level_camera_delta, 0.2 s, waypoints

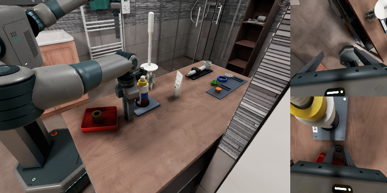R -67 476 502, 0 100 0, 51 0 -86, 33. L -167 239 999, 0 100 0, 14 0 -99, 128. Camera 491, 1 59 81, 100 -2 0

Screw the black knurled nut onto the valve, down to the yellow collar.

R500488500500499500488 L500500500500500500500
